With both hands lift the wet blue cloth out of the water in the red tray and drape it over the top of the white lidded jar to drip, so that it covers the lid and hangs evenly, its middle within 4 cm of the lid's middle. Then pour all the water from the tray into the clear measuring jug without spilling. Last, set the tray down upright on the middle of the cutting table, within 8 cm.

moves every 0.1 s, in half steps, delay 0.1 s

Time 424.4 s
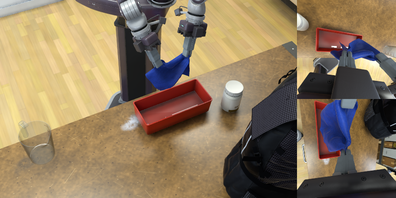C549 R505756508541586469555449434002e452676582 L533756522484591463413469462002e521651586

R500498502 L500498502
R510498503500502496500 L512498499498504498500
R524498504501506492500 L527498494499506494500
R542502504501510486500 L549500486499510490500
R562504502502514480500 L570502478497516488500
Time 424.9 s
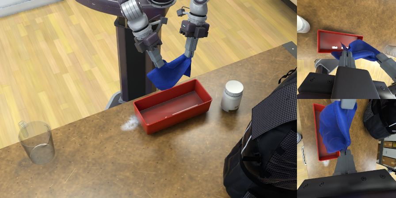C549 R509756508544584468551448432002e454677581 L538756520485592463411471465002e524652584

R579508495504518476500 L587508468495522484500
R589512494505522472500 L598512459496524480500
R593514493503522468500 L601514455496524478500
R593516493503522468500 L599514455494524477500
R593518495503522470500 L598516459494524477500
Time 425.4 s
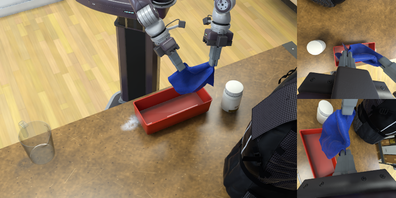C549 R529759506555575463527442423002e462686580 L560759511490592463403483483002e534659575

R597518499503522468500 L598518463494524477500
R596520509503522470500 L595520471494524479500
R593522517503520472500 L590522480496522480500
R582520528502516476500 L578520499495518484500
R565518538501512484500 L562516520497512488500
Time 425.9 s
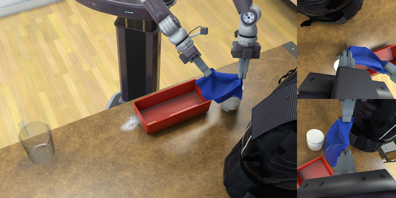C549 R558766507565559453493442419002e476707582 L589767501499592461400502508002e551672566

R544512546501506492500 L543512536
R525510553 L524510546498502496500
R514516562506496497500 L517514558
R510524569514492495500 L514522568500500500500
R509530573516492495500 L514530570
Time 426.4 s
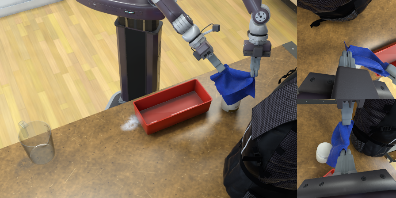C549 R568771518567557452487445417002e481709587 L598771511501591459401507512002e555673571

R510540571516492495500 L514538568
R510546567518490496500 L514542564
R508550561518490498500 L510546561
R507554553516490497500 L507552551
R504558543516492495500 L506558541
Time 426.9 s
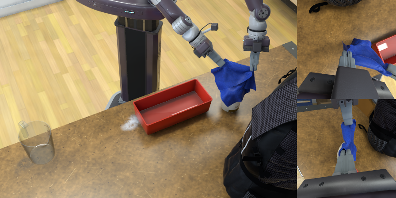C549 R572783537573561469493461408002e481717593 L602783530500591459401506512002e562679578

R503562530518492496500 L505562531
R502562520518490496500 L504562520
R499556510517490494500 L501554510
R496544504516492495538 L498544504500500498538
R492526501510496497500 L500526502
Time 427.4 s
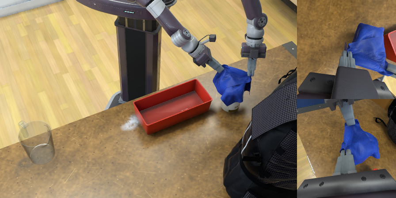C549 R574800543577562485500477403003e481732590 L604800536500591459401506512002e567690579

R491510505 L502510502
R491502507 L504500502
R491500507 L504498502
L502498502
hold
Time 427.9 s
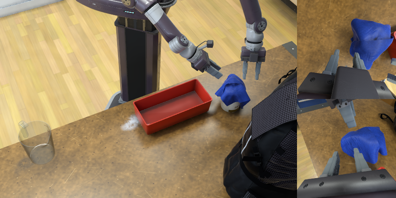C549 R572803544578561488501480402040e480734590 L605803536501591459401506512040e568692578

hold
L498498502
hold
hold
hold
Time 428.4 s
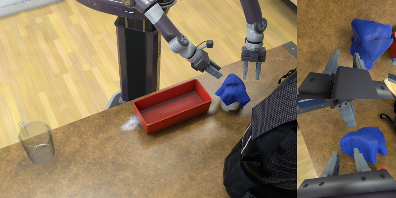C549 R572803544578561488501480402040e480734590 L605803536501591459401506512040e568692578

R496496504
hold
R496498502
hold
hold
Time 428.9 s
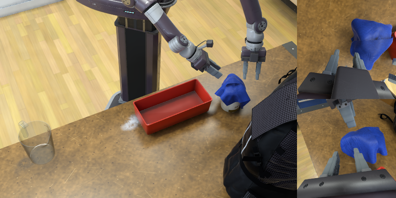C549 R572803544578561488501480402040e480733590 L605803536501591459401506512040e568692578

R490492503500500500505 L498494502500500500505
R482484504 L498488502
R470474503500500502500 L498476504
R453464504499502506500 L493468505500502500500
R434456502497504508500 L481462508500506500500
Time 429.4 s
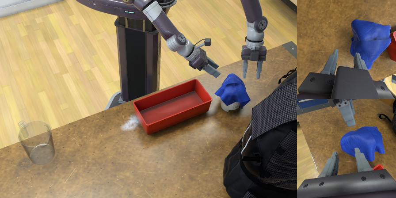C549 R568799544577562487501479402045e477725591 L605799537501591459401507512045e567688579

R416452498497504510500 L469454507500508500500
R392452496499504514500 L451454506500512502500
R372450494498506518500e472446501 L435460506500518502500e472458503
R356452493496506522500e461466512 L419468505498524502500e468462503
R340454491496508524500 L409474502498526502500
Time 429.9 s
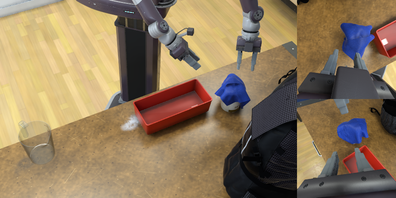C549 R544787543570569483499477403045e464706594 L595789538496591459403506522045e560679581

R330458492496510524500 L405482501498528502500
R332464493496510526500 L403488501498532502500
R332470495495510528500 L403496501498532502500
R332472497495510528500 L406500499498532502500
R331476501497510528500 L404506499500532504500
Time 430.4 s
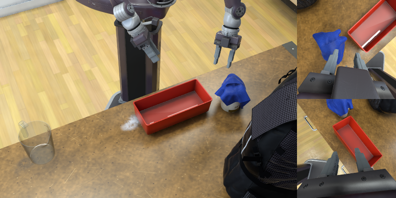C549 R496775541550582473495471404045e438682605 L567785538483590460414506550045e547672581

R329480504497510528500 L404510497498532504500
R327484508495510528500 L406514495498532502500
R328486512495510528500 L408520496498530502500
R328490518495510528500 L408526496498530502500
R329492524495512528500e479474508 L414532494498530502500e479522470
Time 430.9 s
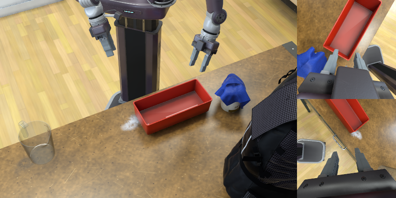C549 R454771542530589466494466406045e427672612 L544789537472589465430505571045e540673578

R339496529498512526500 L423536491498528502500
R353494531496510526500 L433538490498526504500
R375496531496508524500e473452485 L447536489498522502500e475542488
R395498530496508520500 L459536492498516502500e476544494
R413506530499506516500e477482490 L470532493498512502500e484538497
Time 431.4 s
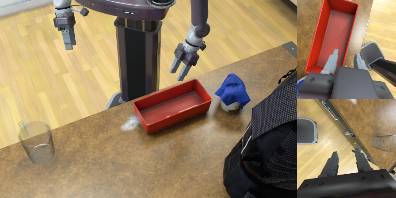C549 R412769550506592461494461408045e416662617 L523799534462588473451506587045e532684571

R433506528499504512500e483486492 L480528494498508500500e488532497
R456504520499504510500 L488516495e493520493
R475502512 L494510497e496512496
R487500507 L498504500e498506498
Le500502498
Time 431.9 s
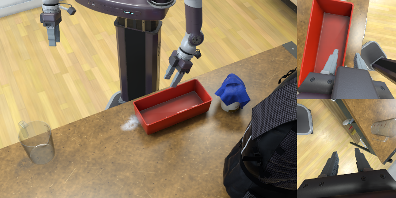C549 R399770555498591459494459409045e414661617 L519805532460588474456506589045e531689570

hold
hold
hold
hold
R502500502 L500498500
hold
